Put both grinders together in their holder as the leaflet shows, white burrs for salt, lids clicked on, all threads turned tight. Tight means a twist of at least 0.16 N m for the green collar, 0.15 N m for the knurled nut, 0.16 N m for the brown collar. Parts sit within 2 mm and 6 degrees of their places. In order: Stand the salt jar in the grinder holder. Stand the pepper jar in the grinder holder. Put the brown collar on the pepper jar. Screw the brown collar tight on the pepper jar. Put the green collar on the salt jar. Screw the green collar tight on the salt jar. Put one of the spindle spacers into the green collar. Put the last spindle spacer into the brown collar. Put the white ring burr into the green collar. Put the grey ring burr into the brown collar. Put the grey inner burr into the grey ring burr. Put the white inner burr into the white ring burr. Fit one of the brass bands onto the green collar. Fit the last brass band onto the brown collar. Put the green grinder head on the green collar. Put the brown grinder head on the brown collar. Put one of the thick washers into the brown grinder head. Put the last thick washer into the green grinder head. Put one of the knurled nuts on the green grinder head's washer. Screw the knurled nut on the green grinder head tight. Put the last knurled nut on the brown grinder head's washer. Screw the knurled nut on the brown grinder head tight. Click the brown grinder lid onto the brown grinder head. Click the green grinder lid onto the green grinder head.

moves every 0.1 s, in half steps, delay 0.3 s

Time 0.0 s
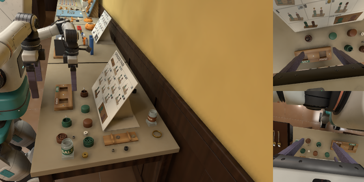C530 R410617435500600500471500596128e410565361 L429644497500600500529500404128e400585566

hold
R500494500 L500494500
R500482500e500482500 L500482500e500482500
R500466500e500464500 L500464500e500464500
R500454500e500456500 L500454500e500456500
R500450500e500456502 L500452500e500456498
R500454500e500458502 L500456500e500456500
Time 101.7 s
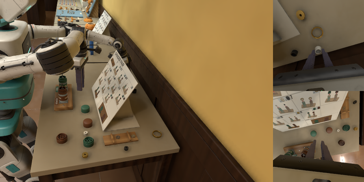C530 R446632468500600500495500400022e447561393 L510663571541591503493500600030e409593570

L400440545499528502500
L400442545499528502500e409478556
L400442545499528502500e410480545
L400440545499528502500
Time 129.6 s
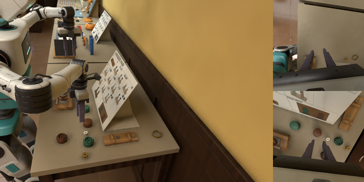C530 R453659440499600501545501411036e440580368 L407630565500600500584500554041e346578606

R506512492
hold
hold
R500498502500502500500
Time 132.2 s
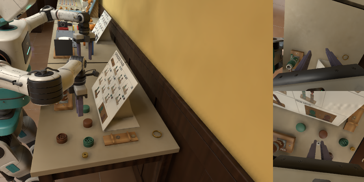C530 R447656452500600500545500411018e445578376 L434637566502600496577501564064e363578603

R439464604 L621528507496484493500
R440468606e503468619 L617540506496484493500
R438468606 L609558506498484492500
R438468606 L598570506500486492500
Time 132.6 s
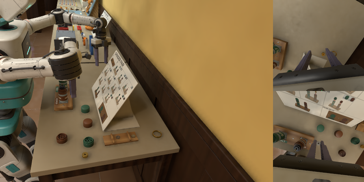C530 R433646475500600499545499411018e452570400 L461643568505600494567501574064e383578595

R440470606 L584576506500488494500
R441472603 L569572505500490494500
R448478591 L549554504501494496500
R458486572 L525534502501496496500
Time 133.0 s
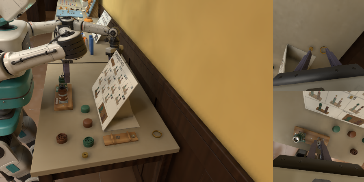C530 R419638498500600499545499411018e451563427 L483656569509599492558501581064e401585581

R473496550 L511516501
R485502531
R494502516
R500502506 L502500500500500500500
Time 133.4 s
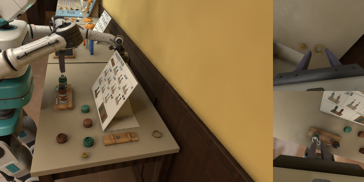C530 R408634516500600499545499411018e442561448 L492667570511599492555500584064e410593568

hold
R500500500
hold
R500500500
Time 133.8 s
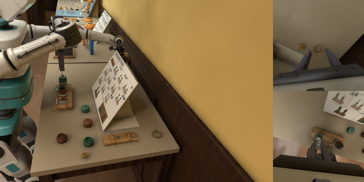C530 R407635519500600500545500411018e440561452 L492667570512599492555500584064e410593568

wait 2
R500502500
R500504500
R500508500
R500510500
R500510500
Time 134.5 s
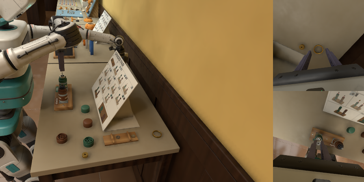C530 R407635519500600500545500411018e440562452 L492667570512599492555500584064e410593568

R500510500
R500510500
R500512500
R500512500
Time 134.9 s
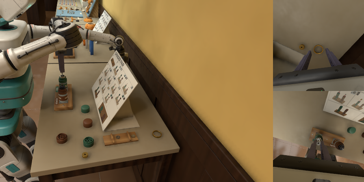C530 R407637519500600500545500411018e441562452 L492667570512599492555500584064e410593568

R500510500
R500510500
R500512500
R500512500
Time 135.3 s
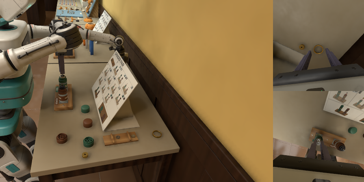C530 R407640519500600500545500411018e441564453 L492667570512599492555500584064e410593568

R500510500
R500510500
R500510500
R500508500
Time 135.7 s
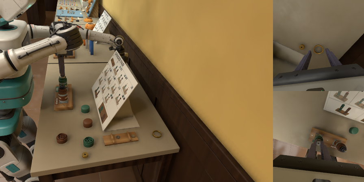C530 R407642519500600500545500411018e441565453 L492667570512599492555500584064e410593568

hold
hold
L500512500
L501524498
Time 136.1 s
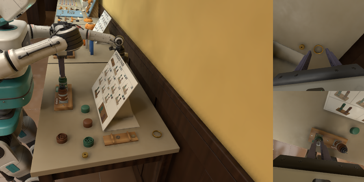C530 R407644519500600500545500411018e441566453 L492667570512599492555500584064e410593568

L501526498
R500500500500500500512 L500522500500500500479
L500512502
L500504500
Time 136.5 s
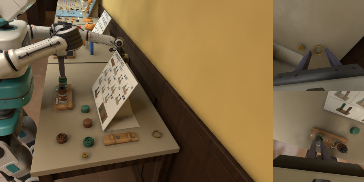C530 R407644519500600500545500411018e441566453 L492670569512599492555500584064e410595567

hold
R500498500500500500534 L500498500
R500488500 L494490501
R501478498 L486476501500502500500
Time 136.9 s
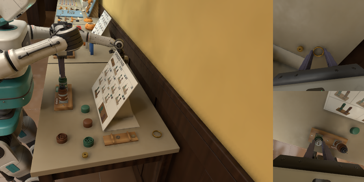C530 R407644519500600500545500411030e441566453 L492672570512599492555500584047e410596566

R513470484 L465456507500506500500
R525466467501500498500 L443438510500510500500
R541472442503500495500 L420428512498514500500
R560482417502500493500 L404424513499518502500e417452580
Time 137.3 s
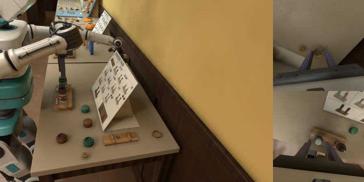C530 R407641519500600500545500411064e441564453 L490669570512599492556500583047e409594570

R573490404500500494500 L399422515499518502500
R575494397501500496500 L395422516499518502500
R575494397502500493500 L397422515499520502500
R577494396502500493500 L398422511499520504500
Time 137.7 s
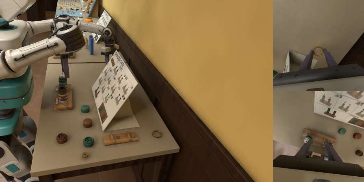C530 R418635504504600503545501411064e447561438 L472653573512599492565499576047e392585589

R577494394500500494500 L402432494499520504500
R577494394500500494500 L409448473499520502500
R580494398500500494500e472518379 L420468442499522502500
R583496401500500492500e464520387 L426484411499526502500
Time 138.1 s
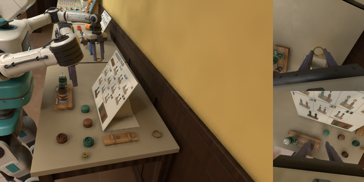C530 R435634481508600506545501411064e451562409 L449636575510599490575499566047e372578600

R591496409502500491500e462528404 L431494396500526502500
R599498418502500491500e465532424 L431500389499526502500
R607498426500500494500e469524442 L433500387499526502500
R612500435502500493500 L433500387499526502500e530478486
